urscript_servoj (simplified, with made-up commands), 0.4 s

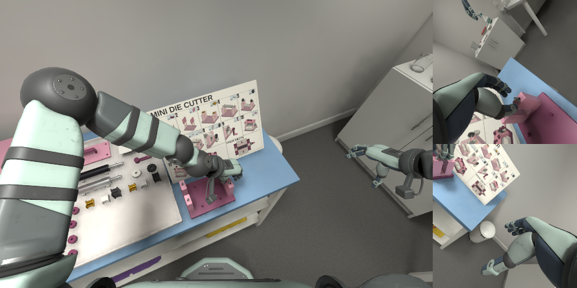R joints 139 105 58 119 72 1 -93, 389 -412 240, 2 -1 -100, 94 34 1, 81, tips 13 -10 103, 18 89 104, 4 90 105, -10 90 102. L joints 111 7 41 113 9 19 -66, 414 -49 131, 8 1 -100, -38 92 -2, 24, tips 13 -21 104, 20 -57 105, 6 -58 105, -8 -34 55. Torso joints 838. Base. Head 0 55. Camera 126 -3 741, 58 0 -82, -1 -100 0
right: servoj([2.4276, 1.8367, 1.0163, 2.0851, 1.2532, 0.0230, -1.6293])
right: rq_move(0)
right: set_thumb([0.013, -0.010, 0.103])
right: set_index([0.018, 0.089, 0.104])
right: set_middle([0.004, 0.090, 0.105])
right: set_ring([-0.010, 0.090, 0.102])
left: servoj([1.9297, 0.1272, 0.7191, 1.9680, 0.1534, 0.3285, -1.1450])
left: rq_move(180)
left: set_thumb([0.013, -0.021, 0.104])
left: set_index([0.020, -0.057, 0.105])
left: set_middle([0.006, -0.058, 0.105])
left: set_ring([-0.008, -0.034, 0.055])
set_torso([0.838])
set_base([0.000, 0.000, 0.0000])
set_head([-0.0064, 0.9543])

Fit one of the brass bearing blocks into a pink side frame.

left: servoj([1.9372, 0.1285, 0.7212, 1.9723, 0.1575, 0.3235, -1.1395])
left: rq_move(179)
left: set_thumb([0.012, -0.022, 0.104])
left: set_middle([0.006, -0.057, 0.105])
set_base([0.000, 0.000, -0.0006])
